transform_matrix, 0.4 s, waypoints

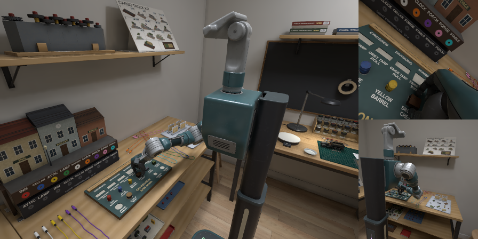R 442 129 37, 0 -1 -100, 100 -1 0, 17, tips 15 25 124, 15 69 126, 6 43 74, -10 40 66, -22 39 59. Base. Camera -118 651 680, 48 -78 -40, -85 -53 2
matrix: 0.006 1.000 0.001 0.442 1.000 -0.006 -0.007 0.129 -0.007 0.001 -1.000 0.037; gripper: 0.017; thumb: 0.015 0.025 0.124; index: 0.015 0.069 0.126; middle: 0.006 0.043 0.074; ring: -0.010 0.040 0.066; little: -0.022 0.039 0.059
base: 0.000 0.000 0.000

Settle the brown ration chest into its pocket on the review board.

matrix: 0.006 1.000 0.001 0.442 1.000 -0.006 -0.008 0.128 -0.008 0.001 -1.000 0.036; gripper: 0.008; thumb: 0.015 0.030 0.124; index: 0.015 0.062 0.126; ring: -0.010 0.041 0.065
